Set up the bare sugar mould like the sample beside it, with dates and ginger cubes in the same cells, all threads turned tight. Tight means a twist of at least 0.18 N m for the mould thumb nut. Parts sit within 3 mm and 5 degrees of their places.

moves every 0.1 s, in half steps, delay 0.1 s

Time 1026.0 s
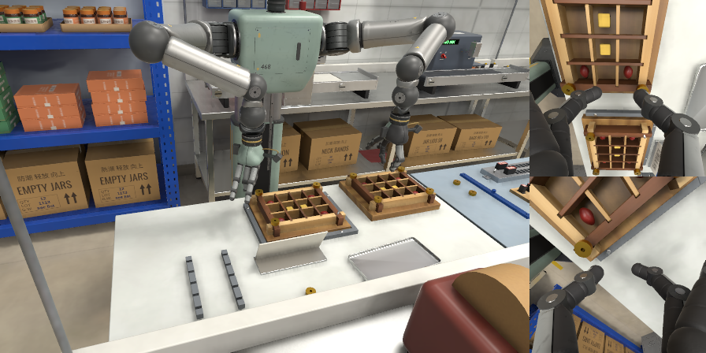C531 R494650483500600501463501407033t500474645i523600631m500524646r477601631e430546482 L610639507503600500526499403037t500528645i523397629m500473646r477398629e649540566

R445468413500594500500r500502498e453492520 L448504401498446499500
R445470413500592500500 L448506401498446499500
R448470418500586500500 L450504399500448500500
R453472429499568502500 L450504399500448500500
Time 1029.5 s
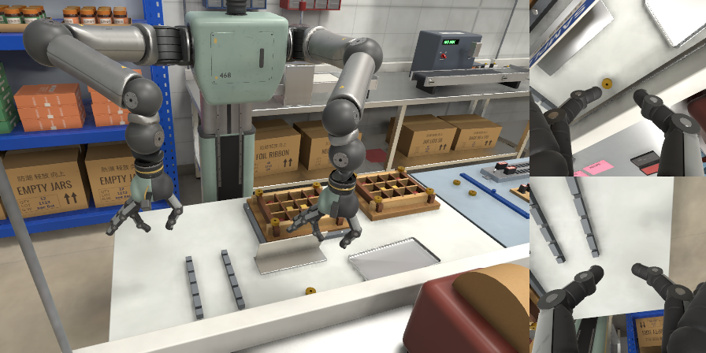C531 R440639415500600501402500481033t500474645i523602629m500525646r477601631e384543456 L545643412503600500591497458037t500528645i523397629m500473646r477398629e566550484

B516471500
B510482500
hold
hold
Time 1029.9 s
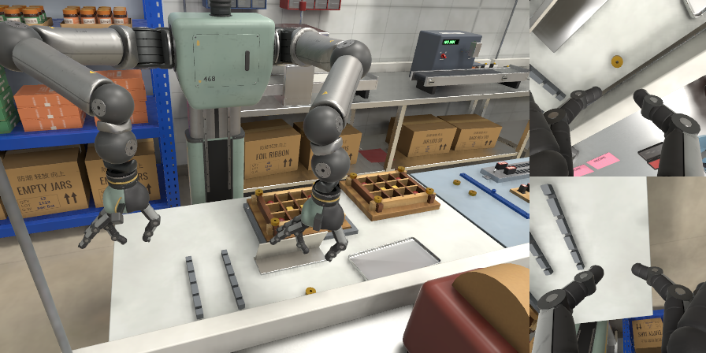C531 R431639405500600501402501481033t500474645i523602629m500525646r477601631e374543444 L536643403503600500591497458037t500528645i523397629m500473646r477398629e557550473

R507494510m500501500 L504500508 B500500500
R513500519t500499500e511496495 L501516506
R520508530500498500500e516484495 L497536500
R535510547500488500500m500501500e520486492 L499554502500500500500
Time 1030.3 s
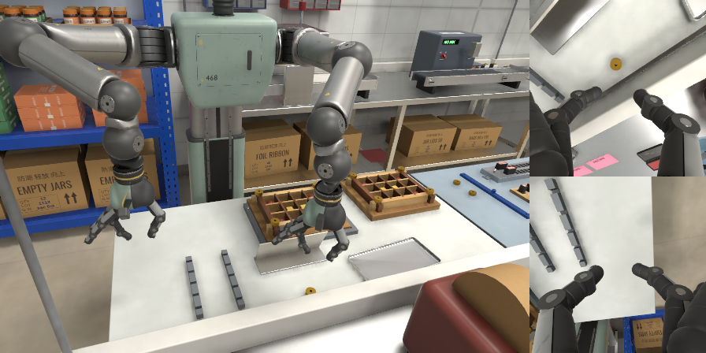C531 R434639409500600501402500481034t500473645i523602629m500525647r477601631e374542444 L537645404503600500591498458037t500528645i523397629m500473646r477398629e556551472

R551506569500474500500t500499500 L505564506
R565506587500456500500 L509562509
R574508596500440500500 L507552507499500502500
R576512600500428500500 L504542505
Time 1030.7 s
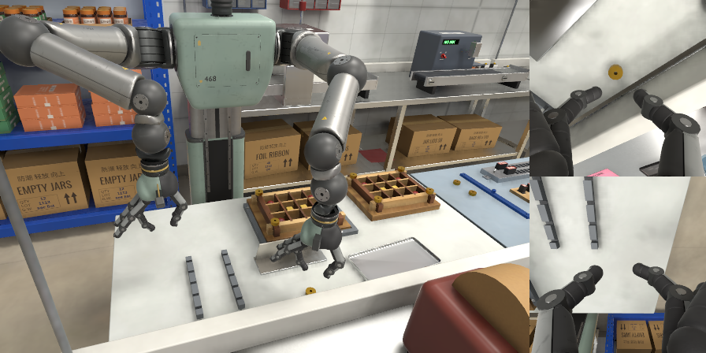C531 R446641424500600500410500456036t500473645i523602629m500526647r477601631e379540442 L537659404502600500591498458037t500528645i523397629m500473646r477398629e555559471

R573512597500426500500 L500528503
R576512600500426500500e588496475 L499514504
R576510600500428500500e600494478
R576510602502426501500e609498483
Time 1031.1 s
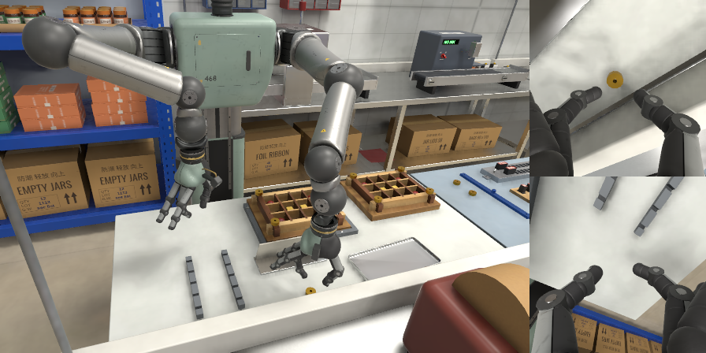C531 R462644445499600500447500415036t500472645i523602629m500526647r477601631e395540436 L537664404502600500591498458037t500528645i523397629m500473646r477398629e553563471

R576512600502426501500e616504490
R574512598500428500500 L500498503
R573512600500428500500
R575510601500426500500
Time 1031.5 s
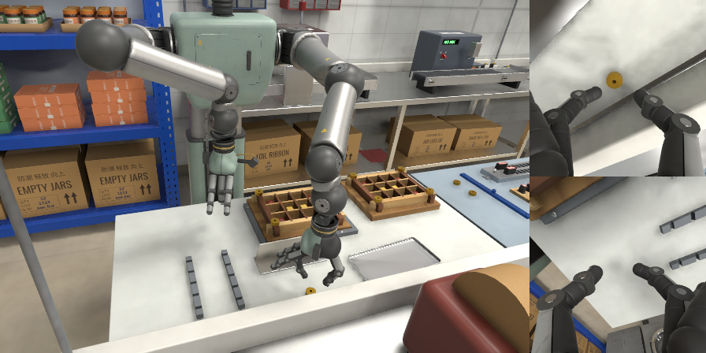C531 R479647466499600500501500400036t500472645i523602629m500526647r477601631e421540434 L538664404502600500591498458037t500528645i523397629m500473646r477398629e553563471

R574512598503428500500
R569514595503440500500
R564514586500454500500
R555516574500472500500
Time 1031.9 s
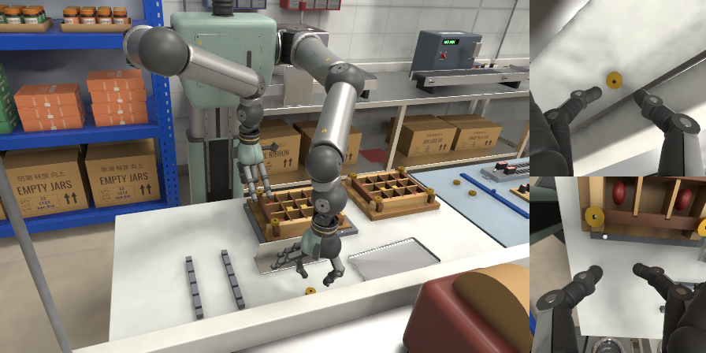C531 R495650487499600500548501413036t500472645i523602629m500526647r477601631e449543440 L538664404502600500591498458037t500528645i523397629m500473646r477398629e553563471

R541520559501488498500
R524522535
R511522515
R502514504
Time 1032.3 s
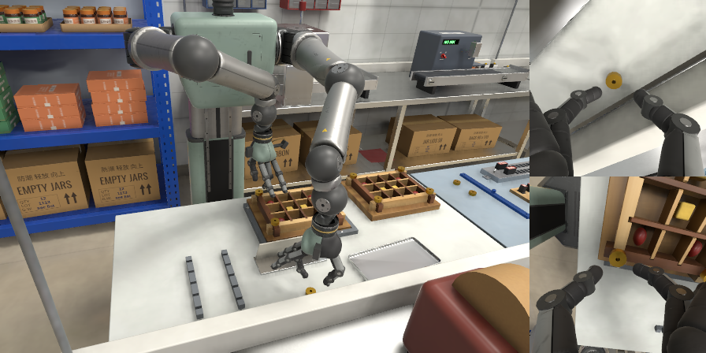C531 R504654498499600500556501417036t500472645i523602629m500526647r477601631e464547447 L538664404502600500591498458037t500528645i523397629m500473646r477398629e553563471

R499504502
hold
hold
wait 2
R497498500 L497498500
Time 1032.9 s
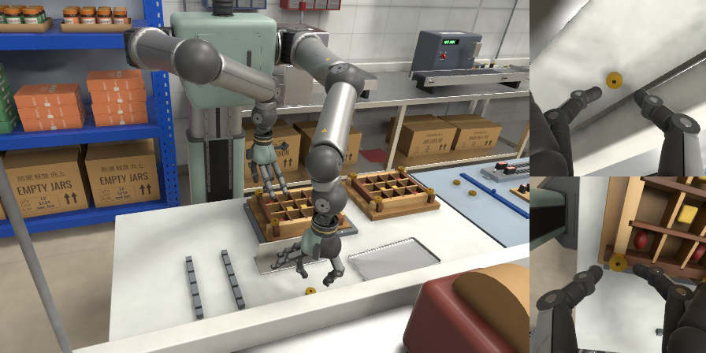C531 R504656498499600500556501417036t500472645i523602629m500526647r477601631e465549448 L538664404502600500591498458037t500528645i523397629m500473646r477398629e553563471

R496498499
hold
L498496503
hold
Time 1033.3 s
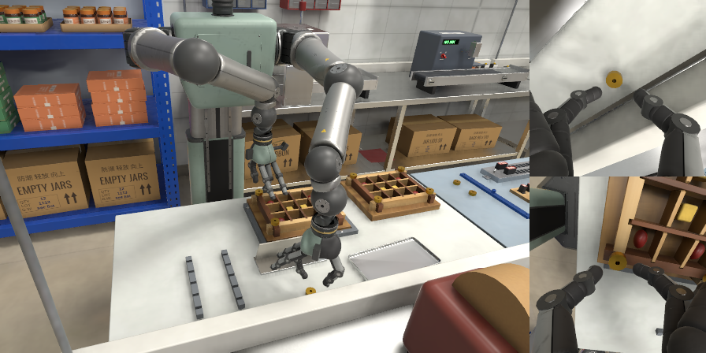C531 R504656498499600500556501417036t500472645i523602629m500526647r477601631e465548448 L537664404502600500591498458037t500528645i523397629m500473646r477398629e553564471

hold
L493514503
L487530501
L486540502
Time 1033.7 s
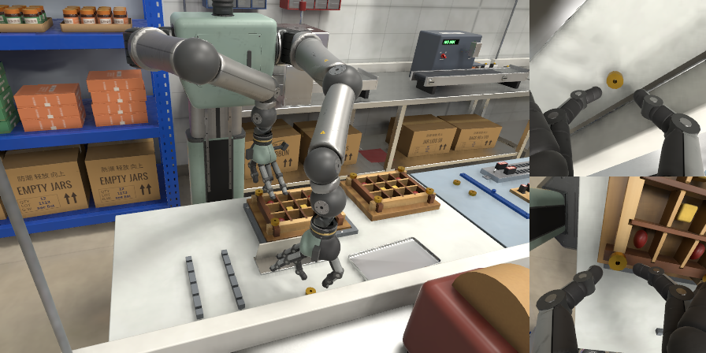C531 R504656498499600500556501417036t500472645i523602629m500526647r477601631e465548448 L537666404502600500591499458037t500528645i523397629m500473646r477398629e552564471

L493542503
L498536503
L499524504
R498500503 L499512504
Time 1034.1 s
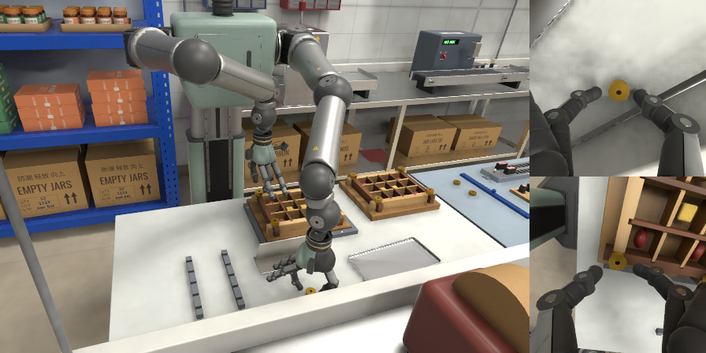C531 R504656498499600500556501417036t500472645i523602629m500526647r477601631e465548448 L535675403501600500591499459037t500528645i523397629m500473646r477398629e547571471

hold
hold
Lt500499500m500501500
Lt500496500m500505500
Lt500492500m500508500
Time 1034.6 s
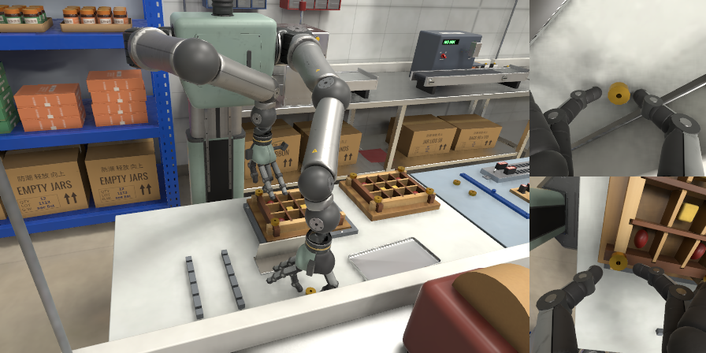C531 R504656498499600500556501417036t500472645i523602629m500526647r477601631e465549448 L535676403502600500591499458037t500528645i523397629m500473646r477398629e546572471

hold
Lt500497500i500501501m500505499r500501501
Lt500494498i500504503m500510497r500503503
Lt500492498i500507506m500513496r500506505
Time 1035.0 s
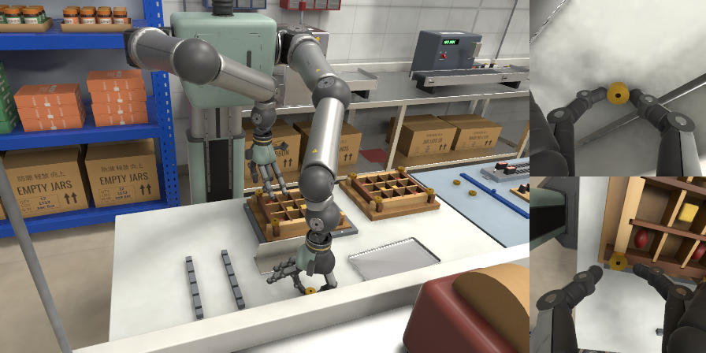C531 R504656498499600500556501417036t500472645i523602629m500526647r477601631e465549448 L535676403502600500591498458024t500523645i523398630m500480646r477398629e546572471

Li500506505m500511497r500506505
R499498502 Lt500492498i500506505r500506505
Li500506505r500506505
Lt500491497i500507505m500511496r500507505
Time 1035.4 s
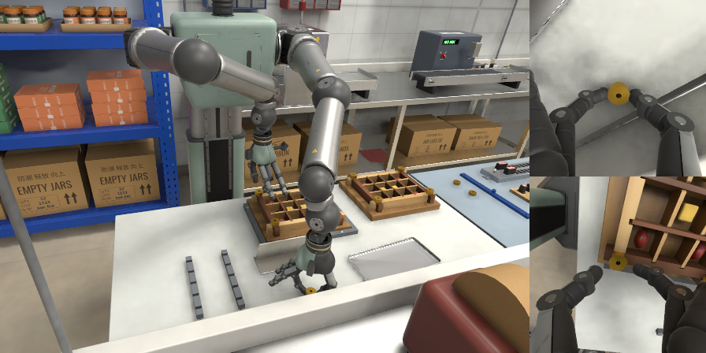C531 R504656498499600500556501417036t500472645i523602629m500526647r477601631e465549448 L535676403502600500591498458021t500521644i523405636m500482646r477405635e546572471

L498496503t500491498r500507504
L498480503r500507504
L499458504500498500500t500492498i500503502r500507504
L502436511500488500500r500507504
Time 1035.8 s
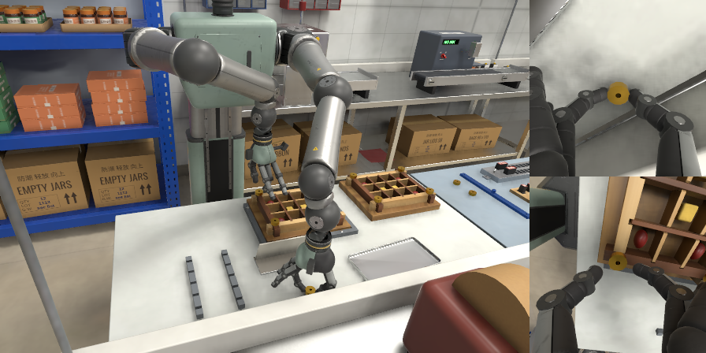C531 R504656498499600500556501417036t500472645i523602629m500526647r477601631e465549448 L535673403502600500591498459021t500521645i523411640m500482646r477413640e547571471

L503422517499474502500r500507504
L511416533502448501500
L516418549503424502500e572450527
L523432564503412502500e581444534
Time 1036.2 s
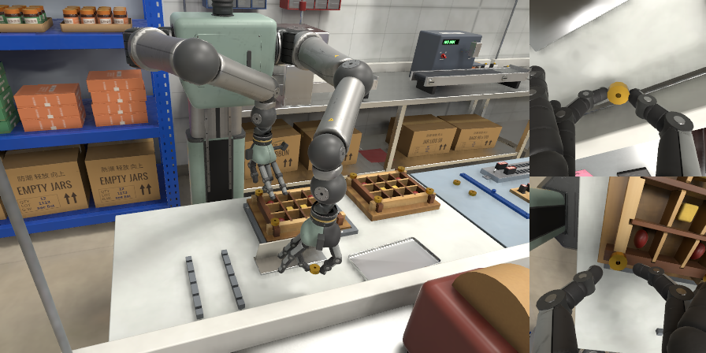C531 R504656498499600500556501417036t500472645i523602629m500526647r477601631e465548448 L537657408501600500599499487021t500521645i523413641m500482646r477420645e559562473

L530448578503408502500e582450547
Re500496500 L533468591503404502500e580466556
L533482594503406500500e576474558
L535492595503406500500e571486562
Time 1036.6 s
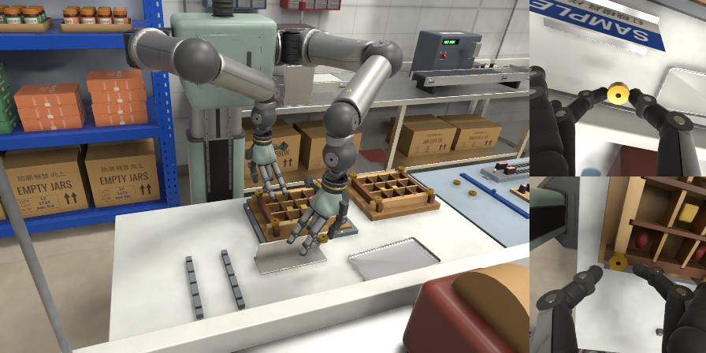C531 R504656498499600500556501417036t500472645i523602629m500526647r477601631e465548448 L545647425500600499585500553021t500521645i523413641m500482646r477421645e579551484

L534498596504404501500e569502565
L533498594503406500500e562494567
L533500594503406500500e555496567
L533502594503408500500e551510569
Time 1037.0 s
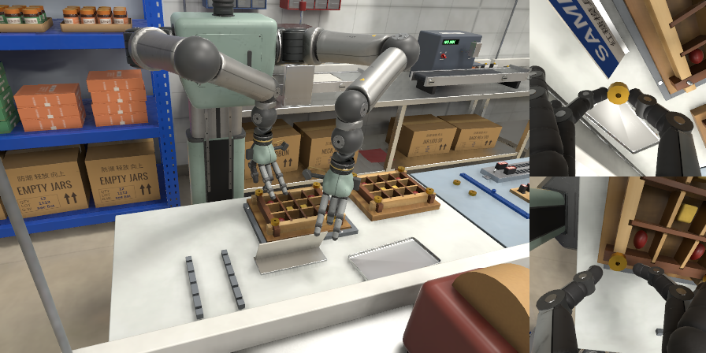C531 R504656498499600500556501417036t500472645i523602629m500526647r477601631e465548448 L554647446501600498528501596021t500521645i523413641m500482646r477421645e595548499

L533504594503410500500e548516574
L533512591501416498500e544518576
L530520584501430498500
L525530565501458498500
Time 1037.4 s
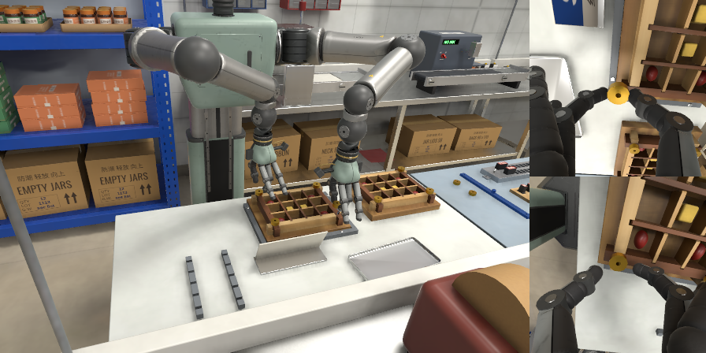C531 R504656498499600500556501417036t500472645i523602629m500526647r477601631e465548448 L562649465501600498465502594021t500521645i523413641m500482646r477421645e606551516

L518538547501482498500
L507536525501494498500
L501528508
L499514502
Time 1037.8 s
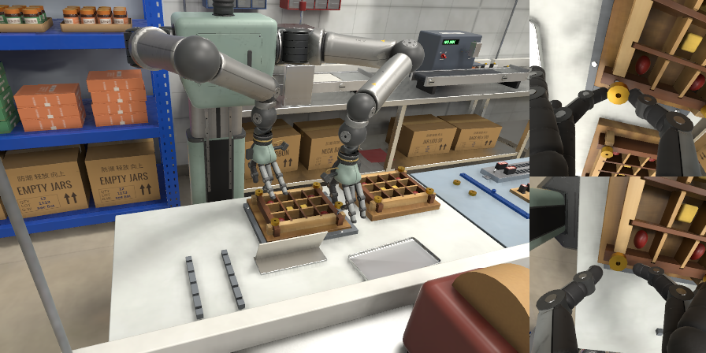C531 R504656498499600500556501417036t500472645i523602629m500526647r477601631e465548448 L566657474502600499452502588021t500521645i523413641m500482646r477421645e610556524

hold
L496498502
hold
hold
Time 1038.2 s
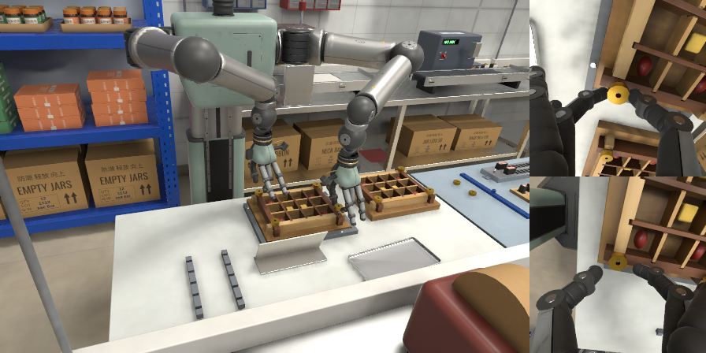C531 R504656498499600500556501417036t500472645i523602629m500526647r477601631e465548448 L566659474502600499452502588021t500521645i523413641m500482646r477421645e610557524

hold
hold
L497498500
hold
L497498500
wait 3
L498498499
L498500499
L497504500
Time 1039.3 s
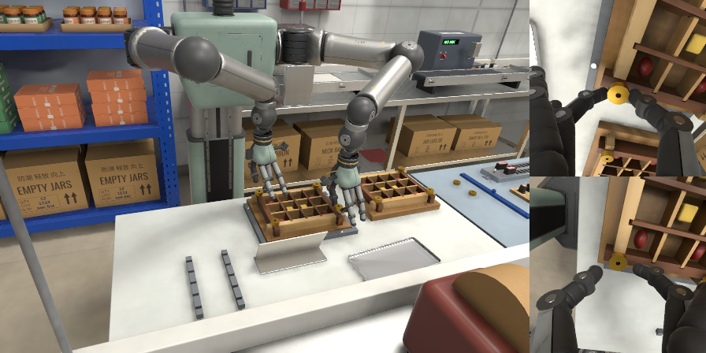C531 R504656498499600500556501417036t500472645i523602629m500526647r477601631e465548448 L566659473502600499452502588021t500521645i523413641m500482646r477421645e610557524

L499508502
L499508502
L499506502
L499506502
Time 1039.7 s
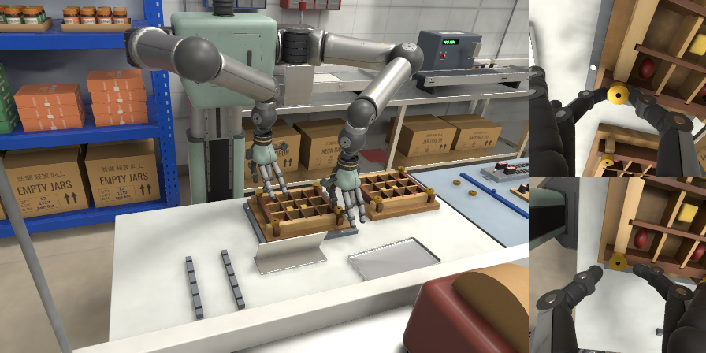C531 R504656498499600500556501417036t500472645i523602629m500526647r477601631e465548448 L566661473502600499452502588021t500521645i523413641m500482646r477421645e610558523

L497504500
hold
hold
L497498500
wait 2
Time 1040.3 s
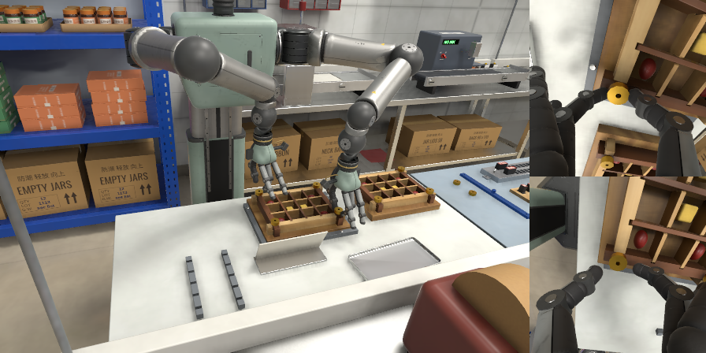C531 R504656498499600500556501417036t500472645i523602629m500526647r477601631e465548448 L566662473502600499452502588021t500521645i523413641m500482646r477421645e609558523

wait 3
R496514499500502500500 L494498501500502500500
R492530497500504500500 L494498501500504500500
R494532498500506500500
R497526500500508497500t500502500m500498500r500502498
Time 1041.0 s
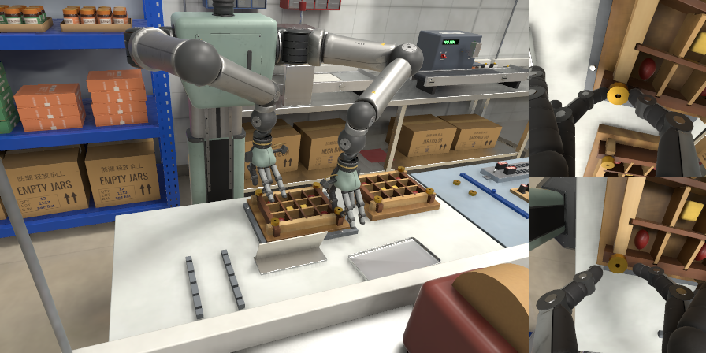C531 R503659497499600500555501417036t500472645i523602629m500526647r477601631e465550448 L566662473502600499453502588021t500521645i523413641m500482646r477421645e609558523

R499514502500506497500t500505500m500495500
hold
Rt500505500m500495500
Rt500505500m500495500
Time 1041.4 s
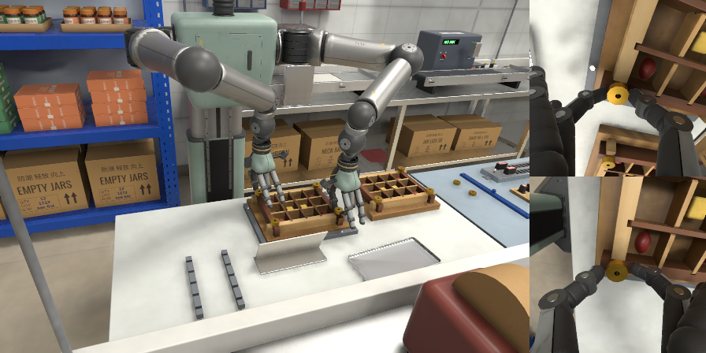C531 R503663497500600500552500414029t500476645i523602629m500522647r477600631e465553447 L566662473502600499453502588021t500521645i523413641m500482646r477421645e609558523

Rt500501500m500499500
Rt500503499i500498502m500495498r500502498
Rt500506498i500496504m500490497r500499501
R497498500500508500500t500508497i500494505m500488496r500495504 L497498500500508500500
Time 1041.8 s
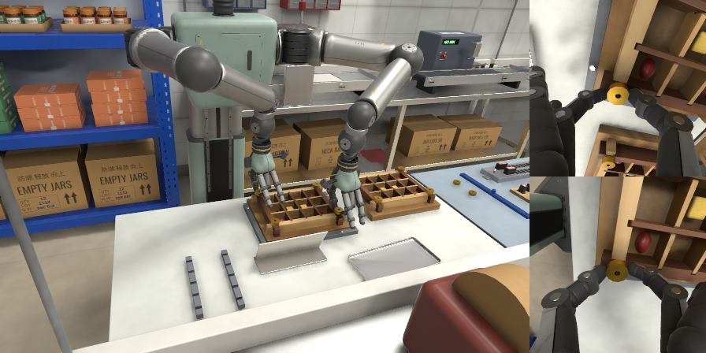C531 R503663497500600500552500414024t500478645i523602630m500519646r477600632e465553447 L566662473502600499453502588021t500521645i523413641m500482646r477421645e609558523

R497498500500548500500i500494505r500493505 L496498499499548502500
R496498502500590500500t500509497i500494505m500488496r500493505 L494498501497592500500
R496498502501608498500i500494505r500493505 L494498501497610500500e501490498
R496498502500610497500i500493505r500493504 L494498501497614500500
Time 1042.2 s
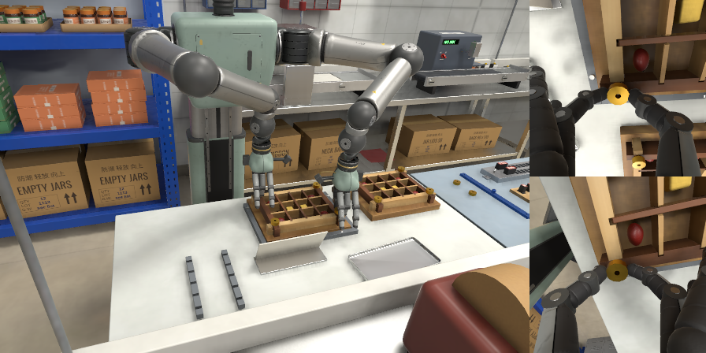C531 R503663497500600501508501400022t500479644i523595635m500518646r477592637e464556446 L566662473501600498497502600021t500521645i523413641m500482646r477421645e610558524

R496498502498614499500r500493504 L494498501497616500500
R496498502500612500500e496520499 L496498502496614502500e499488502
R496500502501612498500i500496502r500494503e498496499 L496498502496616502500
R496498502501614498500 L496498502497616500500
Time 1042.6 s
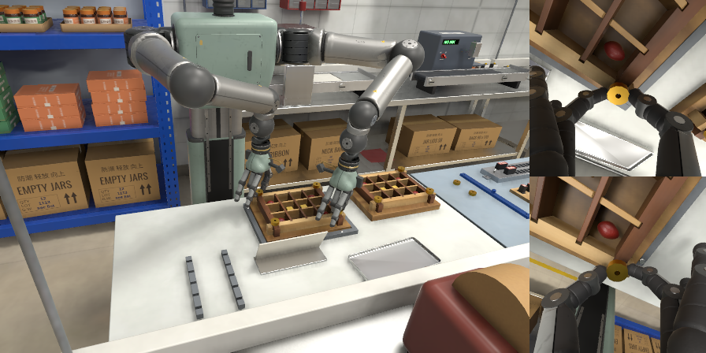C531 R503663497500600500430500428022t500479644i523589640m500518646r477585642e461561445 L566662473499600497574503567021t500521645i523413641m500482646r477421645e610556524

R498498503500614500500i500495503r500495503e503502502 L496498502497616500500
R498500503500612500500i500495503r500496502e506496505 L496498502497614500500
R498498503498612499500 L495498504497614500500e497494493
R498498503500612497500e503494502 L496498502497614500500e498508496
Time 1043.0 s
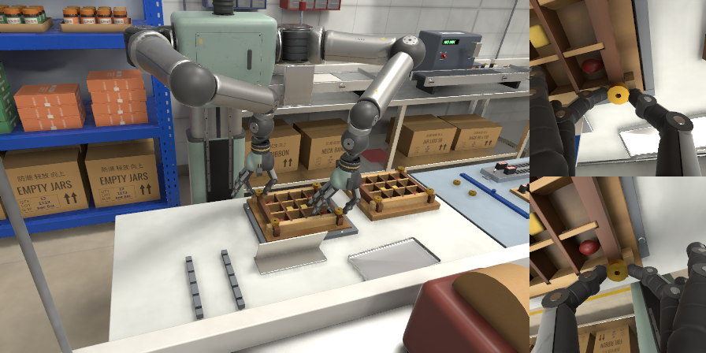C531 R503663497500600500400500506022t500479644i523583643m500518646r477579645e462561445 L566662473498600499599502485021t500521645i523413641m500482646r477421645e609553523

R498498503501614498500e505494504 L498498503497614500500
R499498502500614500500 L498498503497614500500
R499498502500612500500e505498504 L498498503497616500500
R499498502501612498500e503492502 L499498502497616500500e497506493
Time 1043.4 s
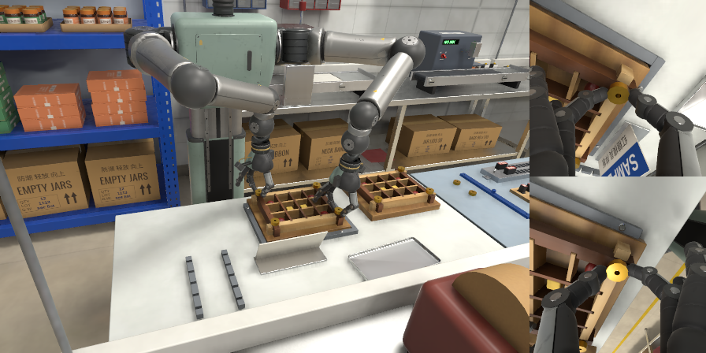C531 R503663497500600499439501579022t500479644i523582644m500518646r477578645e462562446 L566662473498600500553502415021t500521645i523413641m500482646r477421645e609553522

R499498502500614497500 L499498502497614500500
R499498502498614499500e503500502 L499498502497614500500
R499498502500614500500e505496504 L499498502497614500500
R499500502501614498500e502492501 L499498502497614500500e500510497
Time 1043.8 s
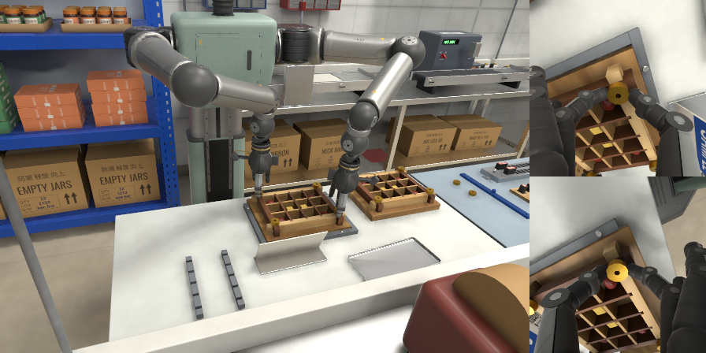C531 R503663498500600499519501598022t500479644i523582644m500518646r477578645e463561446 L566662473499600502470502405021t500521645i523413641m500482646r477421645e608553521

R499498502501614498500e500494500 L498498499497616500500
R500498500500614500500 L498498499497616500500
R500500500500612500500e498502499 L497498500497614500500
R497498500498612499500e500492500 L497498500496614502500e500504503
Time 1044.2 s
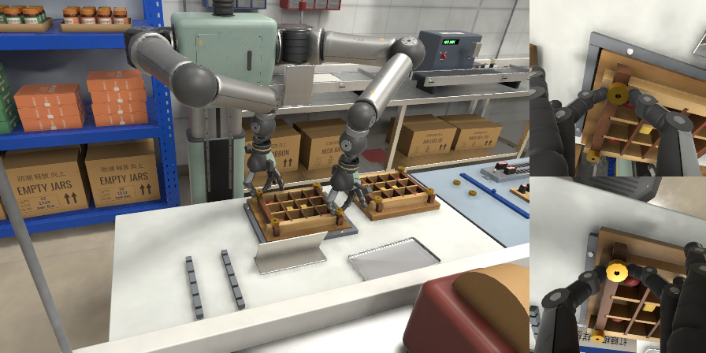C531 R503663498499600500587501549021t500479645i523582644m500518646r477578645e463561446 L566662474501600502408502461021t500521645i523413641m500482646r477421645e608553519

R497498500498614499500 L498498499496614502500
R497500500500606500500t500506498m500491497 L498498499497608500500t500494498m500509498
R497498500501564498500t500502499m500497499e492514497 L496498499497566500500t500498499m500503499
R497498500501524498500t500499500m500501500 L496498499498524499500t500501500m500499500
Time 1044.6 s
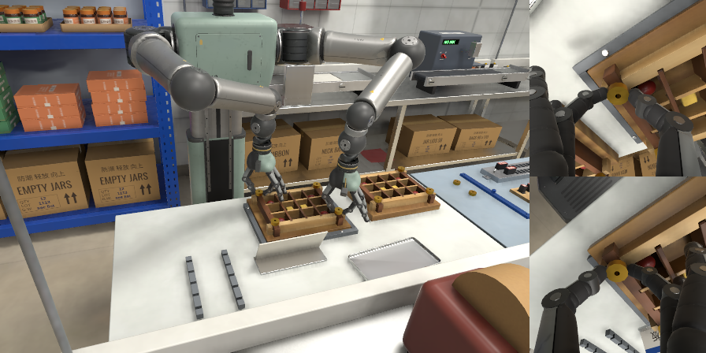C531 R503663497499600500596501473022t500479645i523582644m500518646r477578645e462564446 L566662473502600501408502540022t500521645i523413641m500481646r477421645e608553519

R497500500500504500500 L497498500500504500500
Rt500499500m500501500 Lt500501500m500499500
Rt500499500 Lt500501500
Rt500497500m500503500 Lt500503500m500497500
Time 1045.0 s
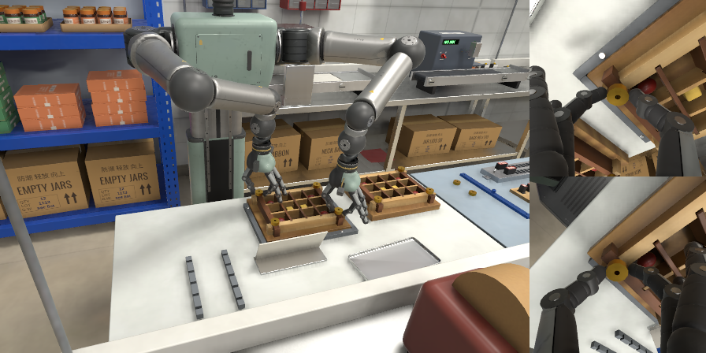C531 R503663497499600500595501469026t500477645i523582644m500520646r477578645e461564445 L566662473502600500410502544026t500523645i523413641m500479646r477421645e608552519

Rt500496500 Lt500503500
Rt500498500i500504498m500503500r500504498 Li500497498r500496498
Ri500511493m500502500r500514492 Lt500502500i500492494m500498500r500487492
R499496502498492499500i500511493m500502500r500519489 L499498502500492500500r500483489
R498492503500452500500i500511493r500515490 L499494502500452500500i500492494r500484489
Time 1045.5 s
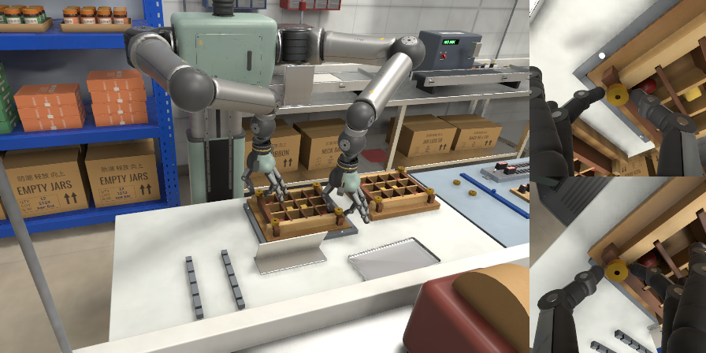C531 R503663497499600500595501470031t500474645i523588640m500523646r477586641e461564445 L566662473502600500410502543031t500525645i523409638m500476646r477414641e608553519

R498490503500408500500i500511492r500511492 L498488503501408498500i500491493r500489492
R499492502500388500500i500509493r500504497e513464507 L496490502504388498500i500492494r500493494
R497496500500386500500i500506495 L496496502503386500500r500496496
R496498502499384502500i500503497r500504496 L497498500503384500500r500497498e500508503
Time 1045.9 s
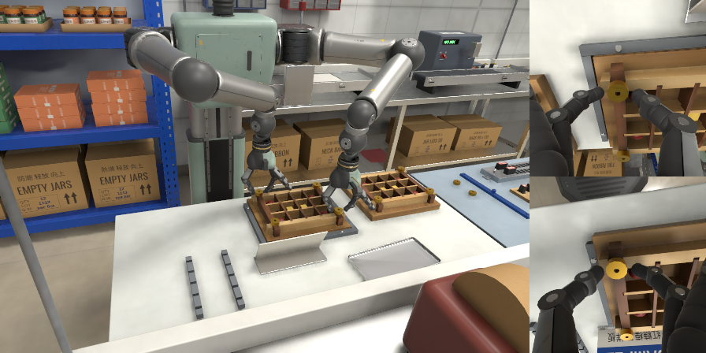C531 R503662497499600500593501536032t500474645i523600631m500524646r477599633e463559446 L566661473501600502403502477032t500526645i523399631m500476646r477400631e608554521

R496500502499384502500 L499498502504384498500i500498498
R497498500500386500500i500501499 L499498502504386498500
R496498502500386500500i500504497e510466510 L498498503501386498500
R496498502500386500500e507480507 L497498500501386498500
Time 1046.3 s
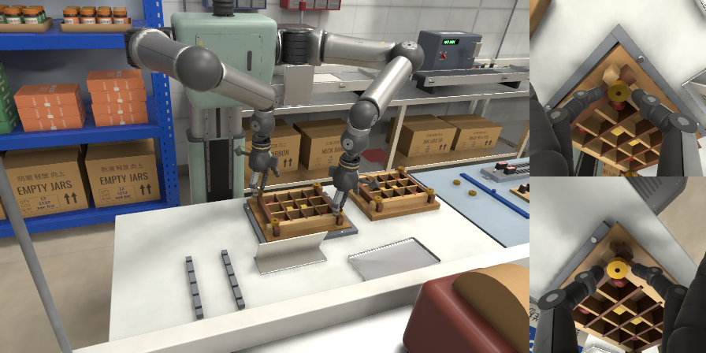C531 R503662497500600499532501595032t500474645i523600632m500524646r477602630e465553448 L566661473499600502455502410032t500526645i523399631m500476646r477397629e609556522

R497500500500386500500i500502498e495502496 L497498500503386500500
R497500500502386501500 L497498500503386500500
R497498500499384502500e498502499 L497498500504384498500e501506508
R497498500500386500500 L499498502504386498500
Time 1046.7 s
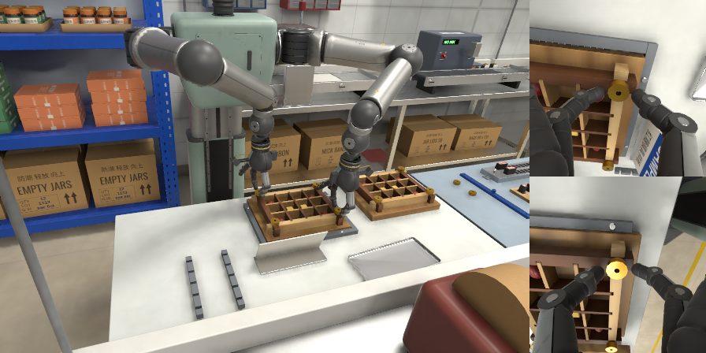C531 R503662497500600499448501585032t500474645i523603629m500524646r477602629e466550449 L566661473498600501540502409032t500526645i523399631m500476646r477398629e610559525

R497498500500388500500 L497498500503386500500
R498498499500384500500e495500496 L496498502503384500500
R499500502500386500500 L499498502503386500500e500504503
R497500500500386500500e498498499 L497498500504386498500
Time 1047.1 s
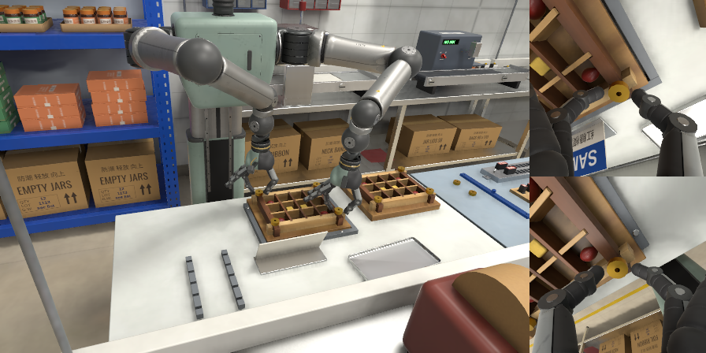C531 R503662497500600500401500515032t500474645i523603629m500524646r477602629e466549448 L566661473497600499596502472032t500526645i523399631m500476646r477398629e611561526

R497498500498386499500e497506498 L497498500502386497500
R497498500500384500500 L496500502501384498500
R497498500499384502500e500504500 L499498502503386500500
R500498500499384502500 L500498503503386500500
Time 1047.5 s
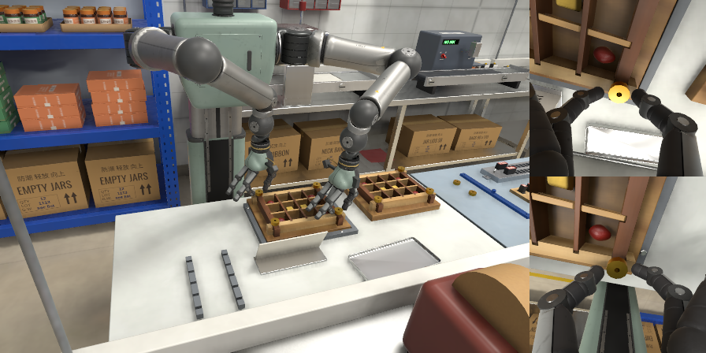C531 R503662497500600500425501434032t500474645i523603629m500524646r477602629e466548448 L566661473499600497583502556032t500526645i523399631m500476646r477398629e611562527

R499500502500388500500e500496500 L497498500503386500500
R499498502500386500500e498506499 L497498500503384500500
R497498500500386500500 L499498502504386498500
R497500500500384500500 L497498500504384498500e495506489
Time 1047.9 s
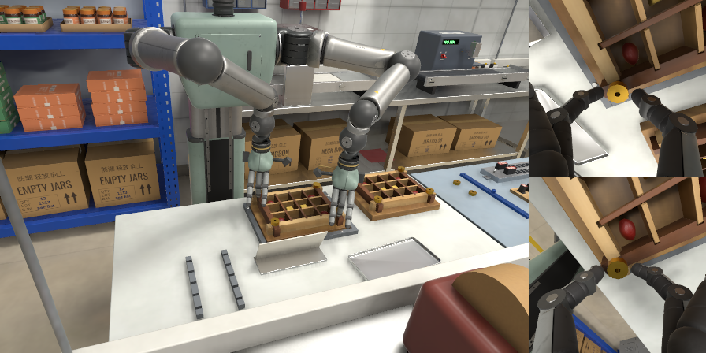C531 R503662497500600500502500400033t500474645i523603629m500524646r477602629e466549449 L566661473501600498511502599032t500526645i523399631m500476646r477398629e611564527

R499500502500392500500 L499498502501392498500
R499498502500434500500 L498498503501434498500
hold
R497498500500498500500 L497498500500498500500
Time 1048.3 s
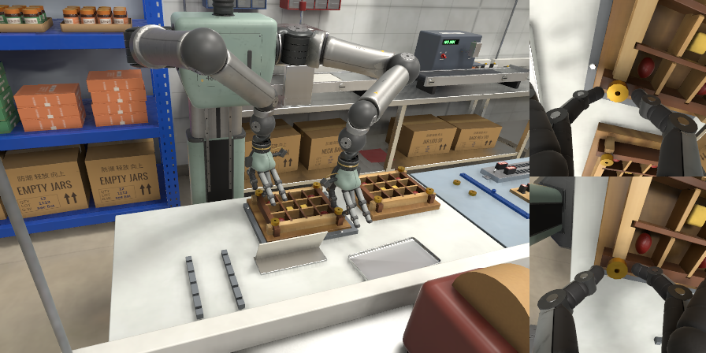C531 R503662497500600500560500420033t500474645i523603629m500524646r477602629e468544451 L566661473502600499451502587032t500526645i523399631m500476646r477398629e610566526

hold
R497500500
R496504502500502500500 L497502500500502500500
R496508502500504500500t500501500m500499500 L497506500500504500500t500498500i500498498m500501500
